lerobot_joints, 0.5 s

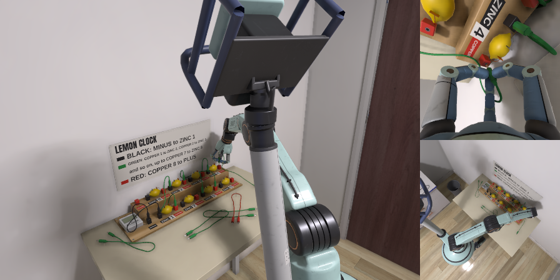R joints 28 44 56 20 51 -42, 658 -296 108, 41 0 -91, 91 9 41, 7, tips 0 -11 131, 12 6 131, -9 5 132. Torso joints 195. Base. Camera -300 563 697, 72 -60 -34, -65 -76 -4
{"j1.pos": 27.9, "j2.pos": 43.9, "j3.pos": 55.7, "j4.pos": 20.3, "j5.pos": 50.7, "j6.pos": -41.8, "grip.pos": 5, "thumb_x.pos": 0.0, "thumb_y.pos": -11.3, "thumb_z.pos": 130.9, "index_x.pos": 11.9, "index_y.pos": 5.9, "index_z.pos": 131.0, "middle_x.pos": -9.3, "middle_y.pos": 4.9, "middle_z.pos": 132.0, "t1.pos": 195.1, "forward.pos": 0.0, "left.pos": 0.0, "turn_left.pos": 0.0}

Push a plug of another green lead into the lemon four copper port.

{"j1.pos": 28.0, "j2.pos": 44.8, "j3.pos": 54.6, "j4.pos": 20.5, "j5.pos": 50.8, "j6.pos": -41.9, "grip.pos": 0, "thumb_x.pos": 0.0, "thumb_y.pos": -9.9, "thumb_z.pos": 130.2, "index_x.pos": -2.1, "index_y.pos": 2.9, "index_z.pos": 122.0, "middle_x.pos": 5.6, "middle_y.pos": 3.6, "middle_z.pos": 122.0, "t1.pos": 195.1, "forward.pos": 0.0, "left.pos": 0.0, "turn_left.pos": 0.0}
